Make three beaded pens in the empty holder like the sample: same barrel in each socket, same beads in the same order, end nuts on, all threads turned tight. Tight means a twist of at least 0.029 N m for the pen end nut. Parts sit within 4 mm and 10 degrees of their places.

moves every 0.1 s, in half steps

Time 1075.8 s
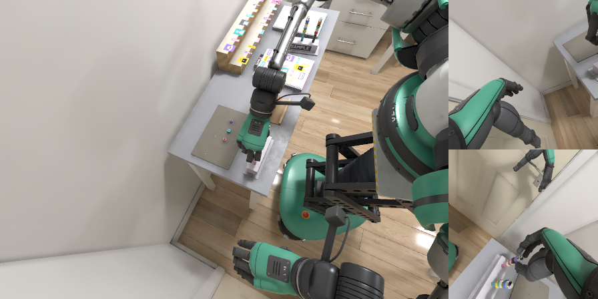C566 R515644306500600500470500405017t515531624i524563626m506562625r490540565l478539559e562578400 L516631237501600500598499479096t515512623i521394624m504394625r487393622l472396602e591639200

R499500502500410500500e481592477
R499500502500396500500
R498500499500384500500
R499502497499380502500e456520402
R499500497501380503500
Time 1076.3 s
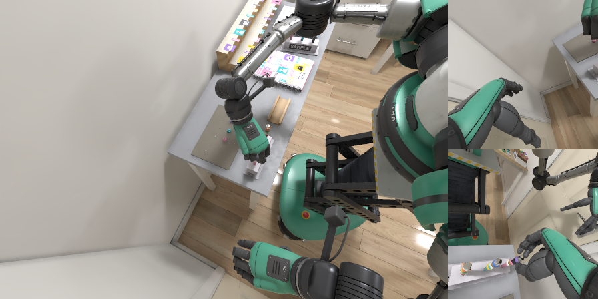C566 R515644306500600499559499420017t515531624i524563626m506562625r490540566l478539559e555593387 L516631237501600500598499479096t515512623i521394624m504394625r487393622l472396602e592639200

R498500499502380501500t500501500i499498500e466484377
R498500499503380502500t500505500i499494500m501496500
R499500497503382502500
R499500497503396502500t500505500i500494500m500496500e497482398
R498498499503416502500t500504500i500494500m500495500
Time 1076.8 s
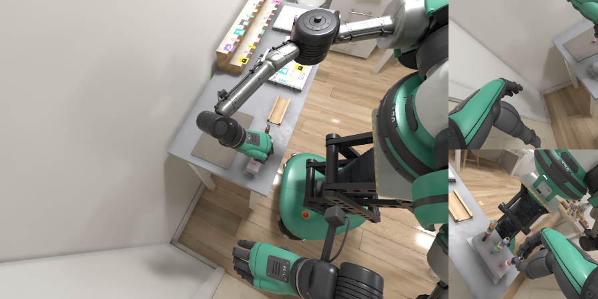C566 R515644305501600499600499504007t515535625i524557626m506558625r490540566l478539559e549591358 L516631237501600500598499479096t515512623i521394624m504394625r487393622l472396602e591639200

R497498501502448504500t500499500i500494500m500495500
Rt500501500i500498499m500499500
R498500503503512502500t501506498i499497498m500499499l501500500
R499500502502542501500t501513496i499497498m500499498r500500497l501500498
R501500503500574500500t501513496i499496498m500497498e498506562
